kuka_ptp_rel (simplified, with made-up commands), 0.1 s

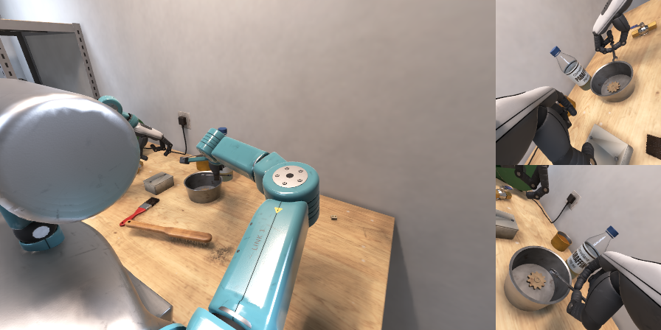R joints 115 -2 -94 73 -115 57 -124, 610 145 102, 16 10 -98, 84 50 19, 0, tips 18 37 106, 20 54 108, 7 45 62. L joints 111 75 -77 98 95 -73 0, 546 384 137, 0 0 -100, -91 42 0, 36, tips 15 -12 112, 15 -82 113, 6 -44 74. Torso joints 195. Camera 75 -318 501, 75 48 -45, 54 -84 0

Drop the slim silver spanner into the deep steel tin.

R: PTP_REL {A1 -0.77, A2 -3.91, A3 0.40, A4 -5.45, A5 -0.10, A6 -1.05, A7 -2.00}
R: SET_thumb({thumb_x 0.1, thumb_y -1.3, thumb_z 0.9})
L: PTP_REL {A1 0.00, A2 0.05, A3 0.01, A4 0.05, A5 0.01, A6 0.00, A7 0.00}
L: GRIP(35.7)
